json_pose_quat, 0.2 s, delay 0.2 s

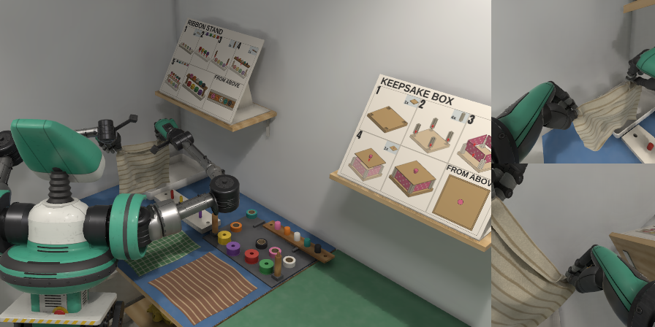R 710 -180 256, 66 27 -70, 53 50 69, 0, tips 14 42 124, 22 48 125, 4 51 125, -12 47 122, -27 49 109. L 574 -54 269, 39 -17 -91, -80 -55 -24, 0, tips 15 -47 121, 18 -58 126, 4 -50 124, -12 -48 122, -27 -50 110. Base. Camera -1201 -577 1165, 88 3 -47, 4 -100 1
{"right": {"position": [0.710, -0.180, 0.256], "rotation": [0.255, 0.406, 0.828, 0.289], "gripper": 0.000, "thumb": [0.014, 0.042, 0.124], "index": [0.022, 0.048, 0.125], "middle": [0.004, 0.051, 0.125], "ring": [-0.012, 0.047, 0.122], "little": [-0.027, 0.049, 0.109]}, "left": {"position": [0.574, -0.054, 0.269], "rotation": [0.020, -0.853, 0.475, -0.216], "gripper": 0.000, "thumb": [0.015, -0.047, 0.121], "index": [0.018, -0.058, 0.126], "middle": [0.004, -0.050, 0.124], "ring": [-0.012, -0.048, 0.122], "little": [-0.027, -0.050, 0.110]}, "base": [0.000, 0.000, 0.000]}

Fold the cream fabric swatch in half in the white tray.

{"right": {"thumb": [0.019, 0.073, 0.107], "index": [0.019, 0.030, 0.116], "middle": [0.005, 0.041, 0.120], "little": [-0.027, 0.050, 0.109]}, "left": {"thumb": [0.020, -0.069, 0.108], "index": [0.020, -0.038, 0.118], "middle": [0.004, -0.044, 0.121]}, "base": [0.008, -0.002, 0.004]}
